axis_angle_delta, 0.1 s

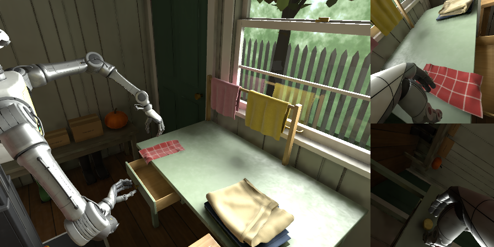R 440 -120 729, 99 0 -10, 0 100 0, 44, tips 14 21 134, 25 81 135, 7 81 135, -12 81 132. L 685 81 904, -22 7 -97, -68 70 21, 49, tips 13 -18 134, 25 -84 135, 7 -84 136, -12 -85 132. Base. Camera 193 -1049 1598, 48 74 -46, 83 -55 -2

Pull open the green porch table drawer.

right position: 0.8 0.0 0.0; gripper: 4.4; thumb: 0.0 0.0 0.0; index: 0.0 -0.1 -0.1; middle: 0.0 0.0 0.0; ring: 0.0 0.1 0.0
left position: 0.0 0.0 0.0; gripper: 5.0; thumb: 0.0 0.0 0.0; index: 0.0 0.0 0.0; middle: 0.0 -0.1 0.0; ring: 0.0 0.0 0.0
base: 0.0 0.0 0.0
